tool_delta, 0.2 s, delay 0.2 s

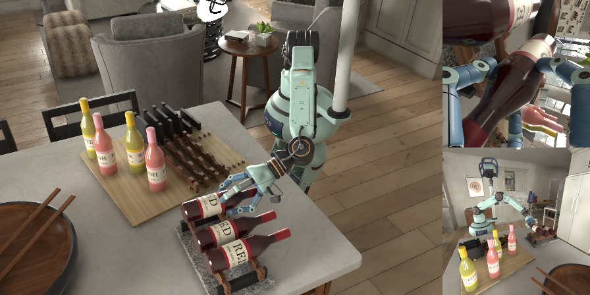R 3 814 834, -84 43 -33, -53 -79 31, 56, tips 0 -35 146, 30 19 146, -34 17 146. Base. Camera 954, -1 60 80, 100 2 0

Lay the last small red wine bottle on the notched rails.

R490485504503502499486t499531487i465481481m542480475 B500500500
